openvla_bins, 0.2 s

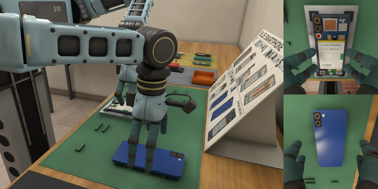R 17 112 461, -2 91 42, -32 39 -86, 112, tips 19 -66 131, 19 66 131, -19 66 131, -19 -66 131. L -35 23 673, -2 91 42, -32 39 -86, 53, tips 19 34 117, 19 -35 117, -19 -34 118, -19 35 118. Base. Camera 349, 2 -91 -42

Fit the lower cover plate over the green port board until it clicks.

128 128 128 128 128 128 255 128 128 128 128 128 128 128 128 128 128 128 128 140 121 133 126 135 123 72 128 121 124 128 134 124 128 134 123 128 122 123 128 128 128
